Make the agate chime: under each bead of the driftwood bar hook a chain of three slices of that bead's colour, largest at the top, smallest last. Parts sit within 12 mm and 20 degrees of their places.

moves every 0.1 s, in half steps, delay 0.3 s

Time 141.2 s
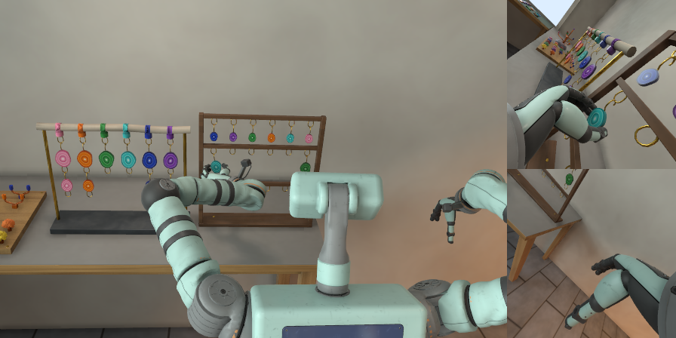C528 R631669506500600500492500600081t513490603i518589604m503590605e662633415 L479669576493500600598481507031t513483605i518439605m503439605e451647492

Lt501493499i500505499
L498490496t501487497i500508498m500501499
L498484496
L499482494t501489498m500503499
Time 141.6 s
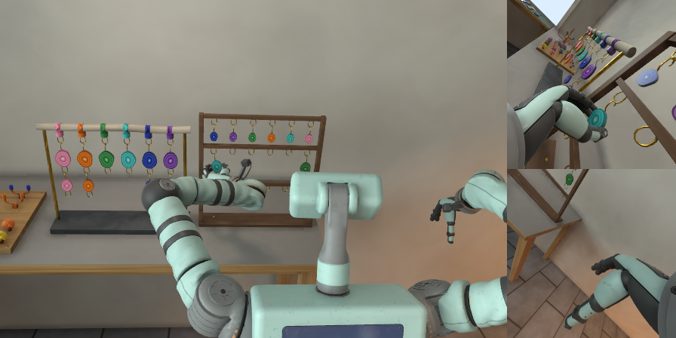C528 R631669506500600500492500600081t513490603i518589604m503590605e662633415 L479669576493500600598481507031t512484605i517439606m503442605e452647492

L500484491i500508499
L500490487
L500494482e501494497
L501496479e497492495
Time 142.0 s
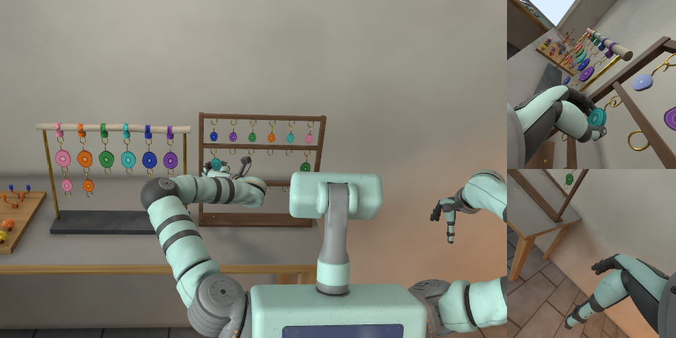C528 R631669506500600500492500600081t513490603i518589604m503590605e662633414 L479666576493500600598481507028t512481604i518440605m503441605e451646491

L499496476e495494494
L493498472
L486504471
L467508474499500503500
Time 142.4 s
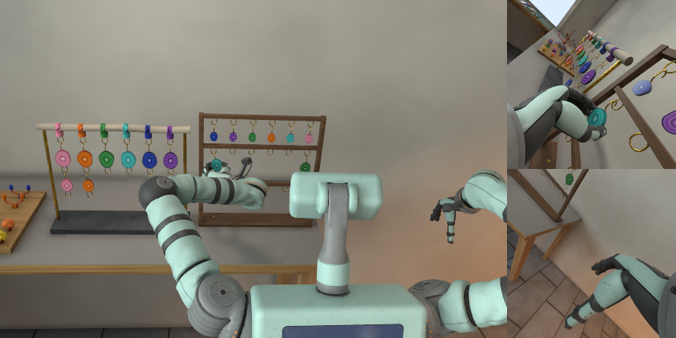C528 R631669506500600500492500600081t513490603i518589604m503590605e662633415 L479666572493499600598481507028t512481604i518440606m503442605e450644490

L448512476500500504500
L426518481499500507500
L410522484499500507500
L403524488499500507500
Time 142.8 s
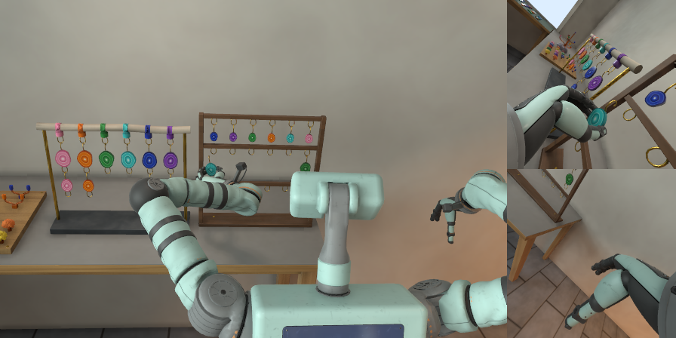C528 R631669506500600500492500600081t513490603i518589604m503590605e662633415 L474667567493500600598482507028t512481604i518440606m503442605e446644486

L402524490500500509500
L402524490500498509500
L402524490499498507500
L403522490499500507500e473510458
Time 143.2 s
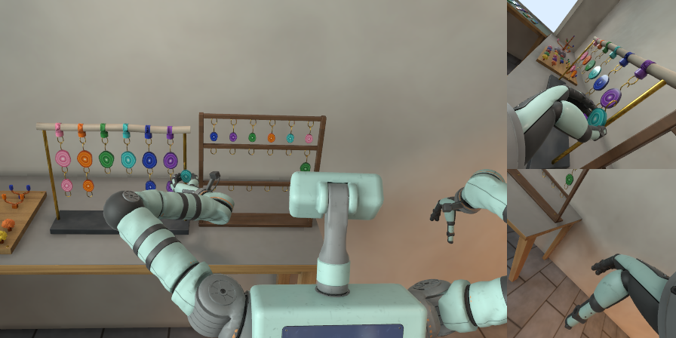C528 R631669506500600500492500600081t513490603i518589604m503590605e662633415 L454673564493500600599488507028t512481604i518440606m503442605e434647476

L403522490500500509500
L411522495499500507500
L420520499501500506500
L436514505500500504500t502488498i499508498
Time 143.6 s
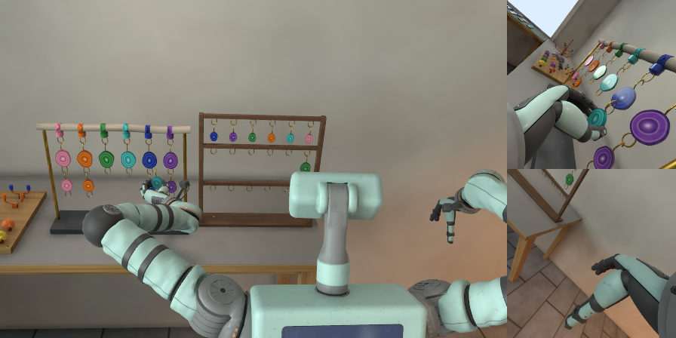C528 R631669506500600500492500600081t513490603i518589604m503590605e662633415 L432679562493500600600494507028t512481604i518440606m503442605e425651465

L451510509500498504500t502487497i499509498m500504499
L470504512t502485497i499510498
L486500513
L495496509
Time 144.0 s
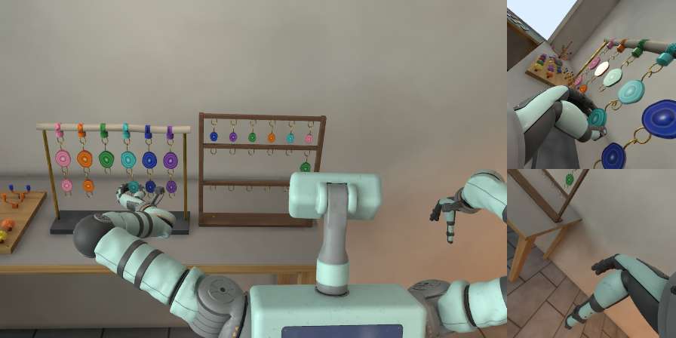C528 R631669506500600500492500600081t513490603i518589604m503590605e662633415 L416684563493500600600499507028t513481605i518440606m503442605e422654460

Li500511497
hold
hold
hold
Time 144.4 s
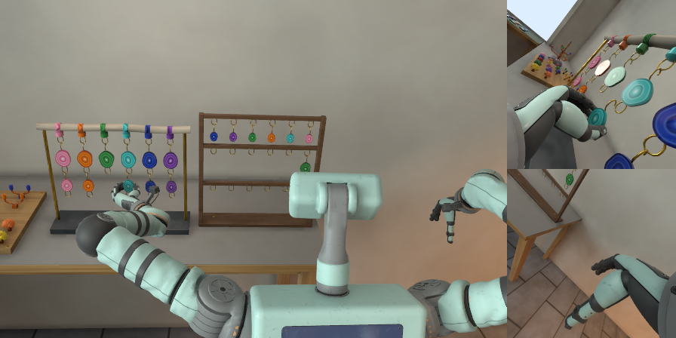C528 R631669506500600500492500600081t513490603i518589604m503590605e662633415 L412684566492499600600500508027t513481605i517440606m503442605e422654462

hold
L504498498
hold
hold
hold
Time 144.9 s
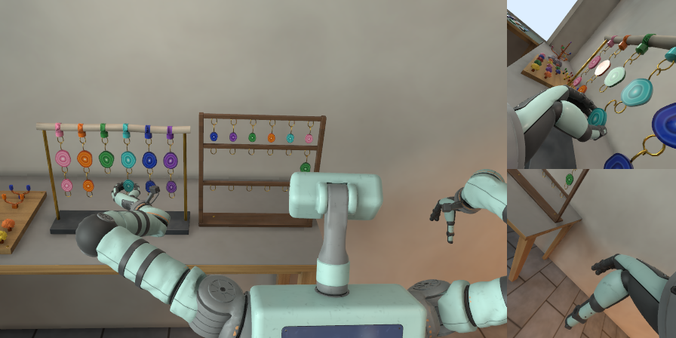C528 R631669506500600500492500600081t513490603i518589604m503590605e662633415 L413684566492499600600500508027t513481605i518440605m503442605e422654462

L498498505498502501500
L497498513
L499498516
L499496516
L499498512
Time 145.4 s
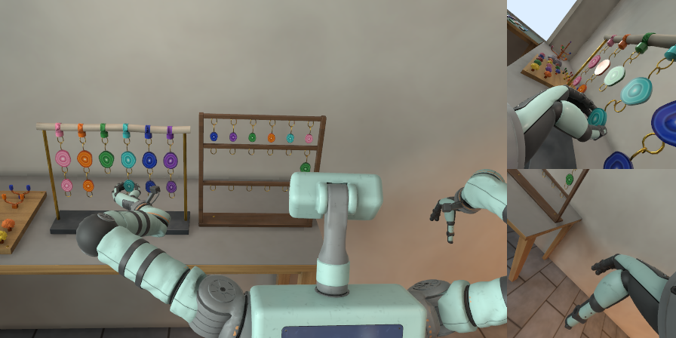C528 R631669506500600500492500600081t513490603i518589604m503590605e662633415 L413685567493500600600500507027t513481605i518440605m503442605e423654462

L499502507
L499506503
L500510500
L502508499
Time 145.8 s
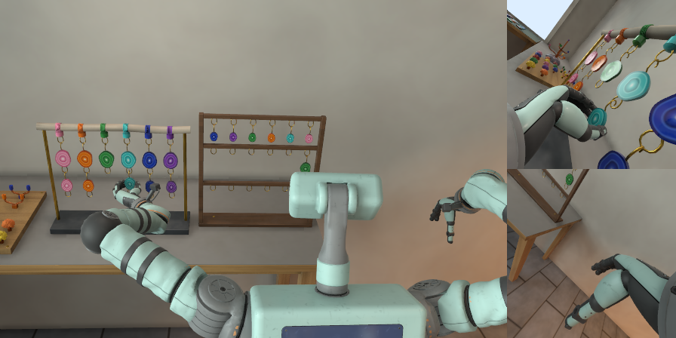C528 R631669506500600500492500600081t513490603i518589604m503590605e662633415 L412685571493500600600500507027t513481605i518440605m503442605e424655465

L501504497
hold
hold
hold
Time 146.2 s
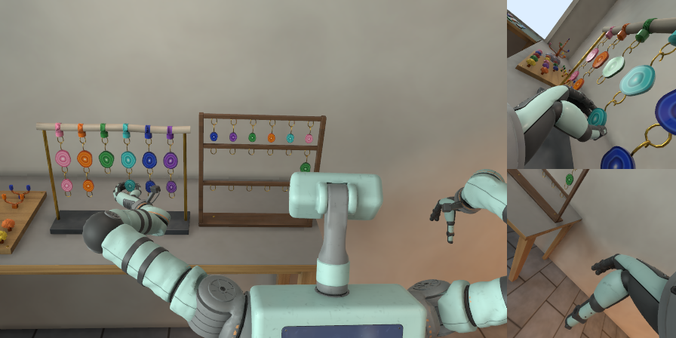C528 R631669506500600500492500600081t513490603i518589604m503590605e662633415 L412687571493500600600500507027t513481605i518440605m503442605e425656467

Lt500493499i500505499m500502499
Lt501500500i500501500m500501500
Lt500501500i500499500m500499500
Lt500501500i500498500m500498500
Lt500501500i500498500m500497500
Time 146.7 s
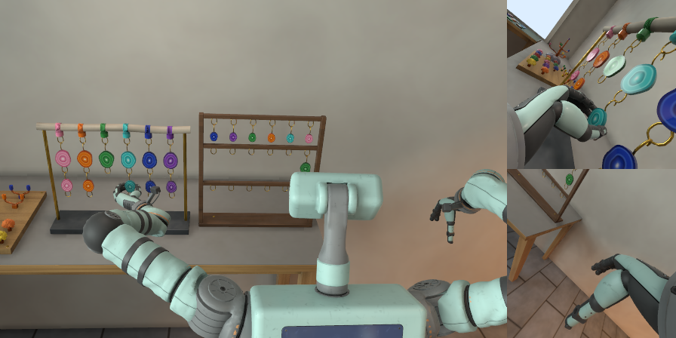C528 R631669506500600500492500600081t513490603i518589604m503590605e662633415 L412688571493500600600500507028t513481605i518440605m503442605e424656467

Lt500502500i500497500m500497500
Lt500503500i500497500m500497500
Li500499500m500497500
Lt500501500
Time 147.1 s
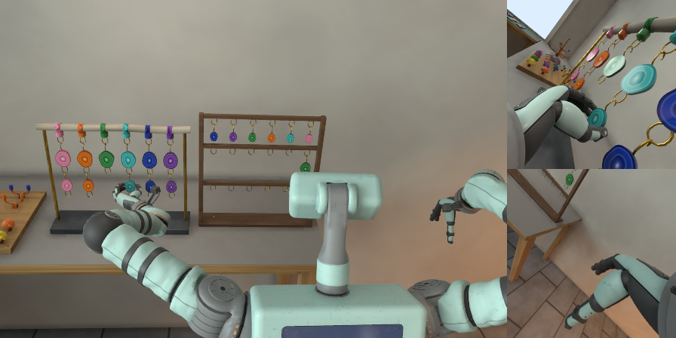C528 R631669506500600500492500600081t513490603i518589604m503590605e662633415 L412688571493500600600500507032t513484605i518438606m503440605e424656467

hold
Lt500499500
L502496495e505496506
L502496490
L501496488
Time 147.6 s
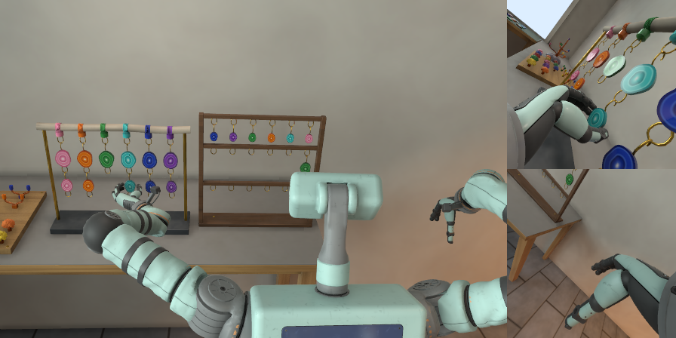C528 R631669506500600500492500600081t513490603i518589604m503590605e662633415 L412688571493500600600500507037t513486605i518436606m503436605e424656467

L501496484
L503496479
L507496474
L514494471
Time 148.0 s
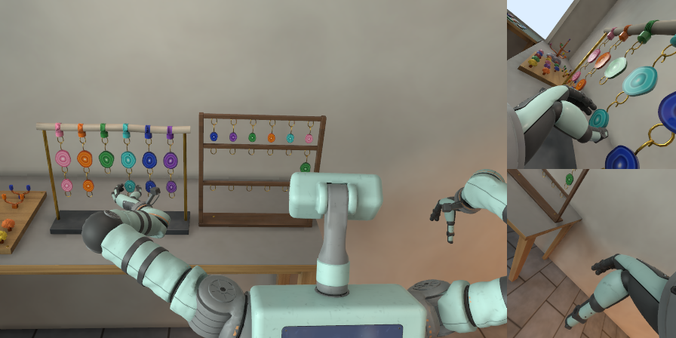C528 R631669506500600500492500600081t513490603i518589604m503590605e662633415 L412688569493500600600500507036t513485605i518436606m503436605e424655466

L526492472
L545488478501500502500
L567486487
L587482495499500503500
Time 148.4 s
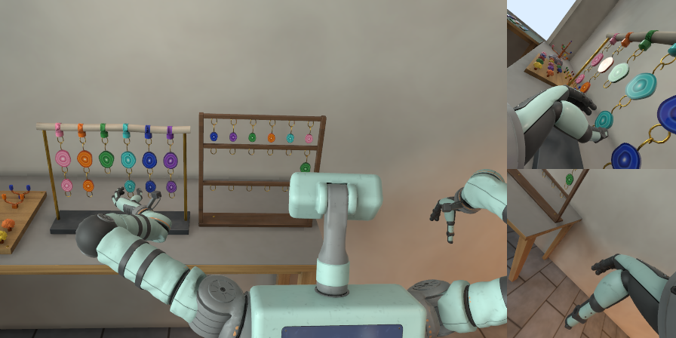C528 R631669506500600500492500600081t513490603i518589604m503590605e662633415 L415687564493500600600500507036t513485605i518436606m503436605e422655462

L599480502e528490548
L601478506501500502500
L601478506
L600480504501500502500
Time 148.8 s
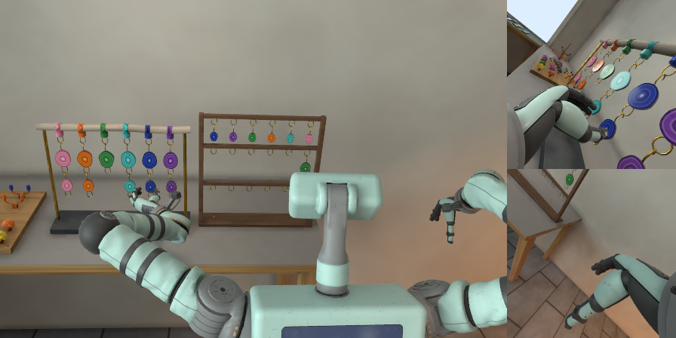C528 R631669506500600500492500600081t513490603i518589604m503590605e662633415 L431685562493501600600501507036t513485605i518436606m503436605e423654464

L600480504
L599480507499500503500
L599478507500500504500e561498561
L601478506e564498558
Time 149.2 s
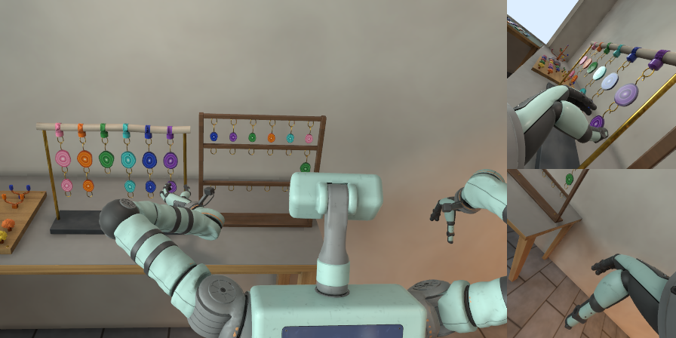C528 R631669506500600500492500600081t513490603i518589604m503590605e662633415 L453681563493500600600503507036t513485605i518436606m503436605e431653476

L600480504e567502554
L598480505501500502500
L598480505
L598480505501502502500e584488539
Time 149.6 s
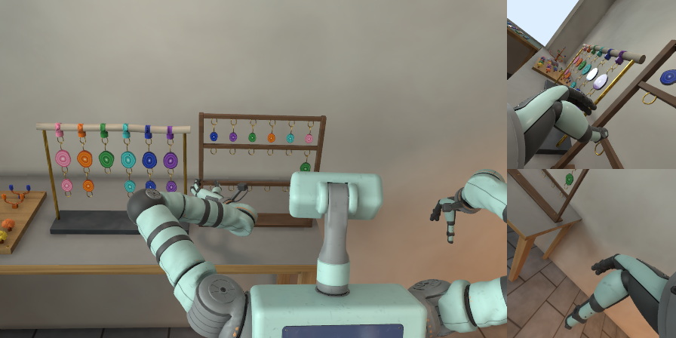C528 R631669506500600500492500600081t513490603i518589604m503590605e662633415 L476677565492501600600505508036t513485605i518436606m503436605e444652488

L600478504499502503500e601458528
L599478502499500503500e618444518
L599478502501500502500e618448504
L599478502501500502500e609476504
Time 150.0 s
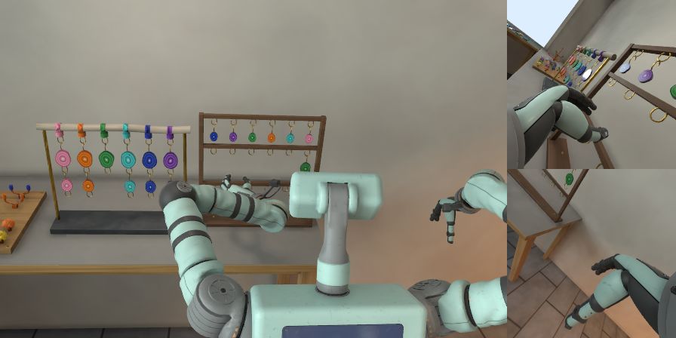C528 R631669506500600500492500600081t513490603i518589604m503590605e662633415 L498673567493500600600506507036t513485605i518436606m503436605e461652498

L597480502
L596480504498502501500
L590480507499502503500
L585482509
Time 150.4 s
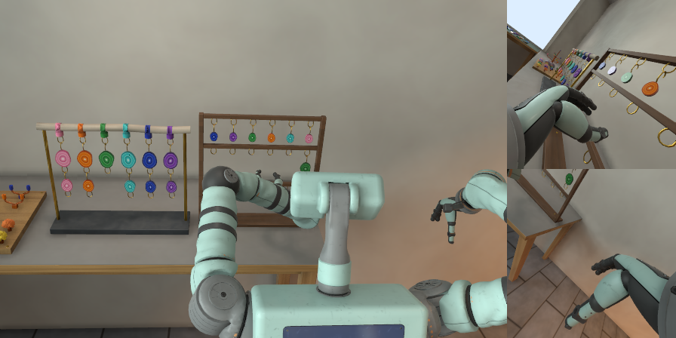C528 R631669506500600500492500600081t513490603i518589604m503590605e662632414 L521669568492500600599508508036t513485605i518436606m503436605e486641500

L571484514
L554488516
L533490517501502502500
L516494519
